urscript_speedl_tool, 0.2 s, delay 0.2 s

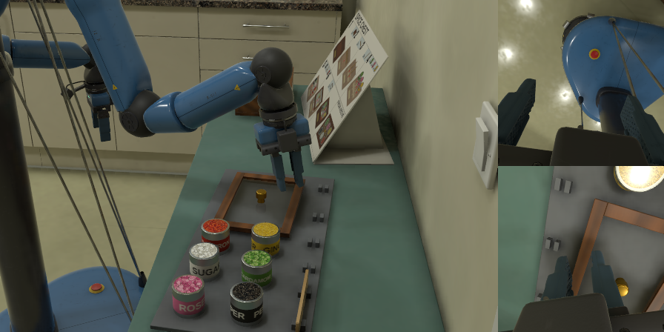R 81 590 1073, 17 98 -8, -96 15 -23, 24. L -426 769 1703, 0 100 0, 40 0 -92, 94. Base. Camera 1542, 0 46 89, 100 -1 0

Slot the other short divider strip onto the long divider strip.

speedl(in_tool([0.239, 0.015, 0.023, -0.28, -0.15, 0.41]), a=5) # right
rq_move(190) # right
speedl(in_tool([0.000, 0.000, 0.000, 0.00, 0.00, 0.00]), a=5) # left
rq_move(0) # left
set_base([0.000, 0.000, 0.00])
